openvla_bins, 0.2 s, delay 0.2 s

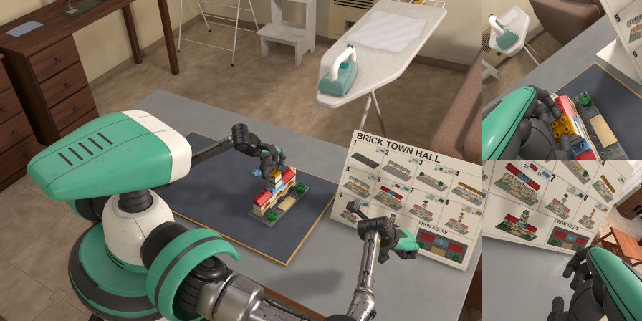R 415 261 1271, 8 76 65, 88 -36 32, 19, tips 17 23 106, 17 70 108, 6 43 74, -10 40 66, -21 39 60. L 110 45 1526, 15 83 54, -65 50 -57, 16, tips 17 -25 107, 17 -67 108, 6 -45 63, -10 -43 55, -22 -42 51. Base. Camera 1148, -8 -76 -64

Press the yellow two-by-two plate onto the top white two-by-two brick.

128 128 128 128 128 128 50 128 128 128 128 128 128 128 128 128 128 128 128 128 128 128 126 125 127 142 121 135 56 128 130 128 128 125 128 128 128 130 128 129 129 128 128 128 128 128 128
